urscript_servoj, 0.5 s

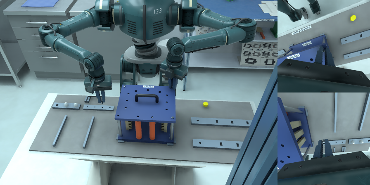R joints 92 41 -94 100 -88 87 -130, 467 -175 154, -1 0 -100, 15 -99 0, 9. L joints 100 43 -98 119 -85 85 43, 385 144 177, 1 0 -100, 53 85 1, 9. Torso joints 446. Base. Camera 1233 99 901, -74 -10 -67, -10 99 -4
servoj([1.6082, 0.7236, -1.6473, 1.7452, -1.5440, 1.5202, -2.2756]) # right
rq_move(235) # right
servoj([1.7406, 0.7565, -1.7170, 2.0753, -1.4832, 1.4871, 0.7431]) # left
rq_move(235) # left
set_torso([0.446])
set_base([0.000, 0.000, 0.0000])

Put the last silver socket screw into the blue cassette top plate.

servoj([1.6736, 0.3464, -1.5906, 1.2326, -1.4869, 1.6188, -2.5691]) # right
rq_move(254) # right
servoj([1.7067, 0.7623, -1.6774, 2.0799, -1.4966, 1.5067, -0.4778]) # left
rq_move(254) # left
